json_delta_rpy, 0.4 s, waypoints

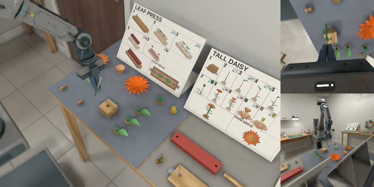R 511 -133 947, -1 -27 -96, 100 -3 0, 5. Camera 174 -798 1793, 41 47 -78, 76 -65 0

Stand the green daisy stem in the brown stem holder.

{"arm": {"position": {"x": 15.1, "y": -37.6, "z": 11.2}, "rotation": {"roll": -24.3, "pitch": 0.3, "yaw": -1.9}, "grip": 0.00}}
